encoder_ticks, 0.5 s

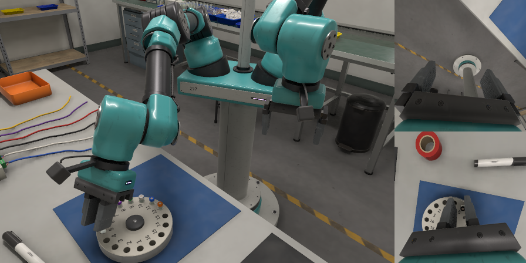R joints -15 78 41 -44 42 -137, 935 -46 64, 52 -5 -85, -9 -100 0, 19. L joints -6 37 96 -26 52 23, 654 257 162, 0 0 -100, 0 -100 0, 94. Camera 1232 265 500, -79 -30 -53, -36 93 0
1876,2934,2516,1550,2528,491,19,1978,2464,3145,1757,2642,2308,94

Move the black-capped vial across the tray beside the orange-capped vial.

1882,2942,2529,1535,2510,507,19,1978,2464,3145,1757,2642,2309,94
